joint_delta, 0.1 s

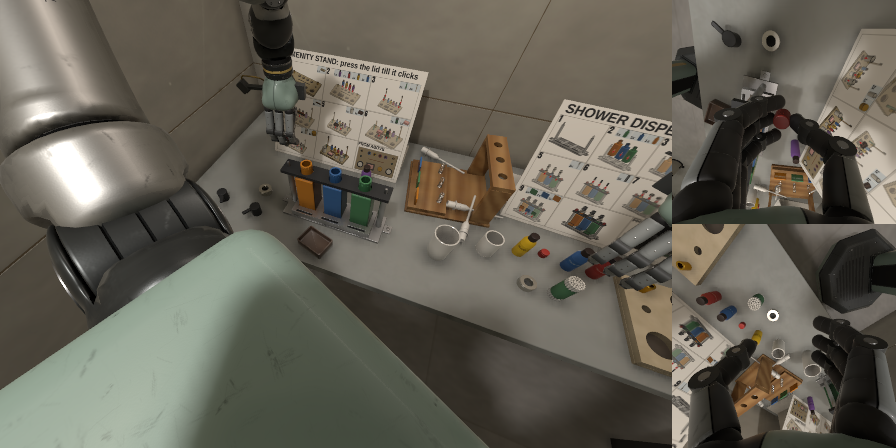R joints 134 18 -129 95 -64 39 -5, 550 -122 249, -1 0 -100, -98 21 1, 66, tips 0 -43 145, 23 41 147, 0 41 147, -23 41 147. L joints -11 125 -6 105 -63 30 -33, 412 535 184, -3 -1 -100, 83 55 -4, 14, tips 0 14 144, 23 -8 145, 0 -18 147, -23 -9 145. Torso joints 685. Base. Head 45 55. Camera 105 53 601, 40 41 -82, 71 -70 0

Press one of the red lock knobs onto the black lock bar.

R500500500500500500500501t500499500i500500500m500500500r500500500 L539525480552504509378486t500499500i500499501m500509497r500498501 B500500500 E500500
